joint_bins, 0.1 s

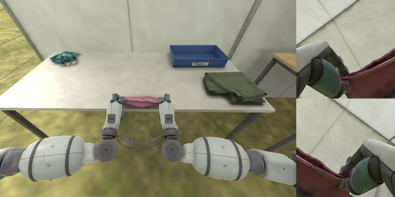R joints 70 45 -85 124 -64 -83 98, 664 -79 77, 94 -1 -35, 35 0 94, 0, tips 22 46 155, 35 66 156, 6 65 154. L joints 76 54 -91 126 -63 -82 106, 664 144 76, 93 -1 -36, -36 0 -93, 1, tips 22 -47 153, 29 -69 154, 5 -67 153. Torso joints 392. Base. Head 0 46. Camera 231 0 544, 70 0 -72, 0 -100 0

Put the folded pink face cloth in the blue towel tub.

132 129 133 134 150 129 118 0 128 128 128 128 128 128 128 128 128 135 130 130 134 150 131 120 0 128 128 128 128 129 128 128 128 128 129 128 128 128 128 128
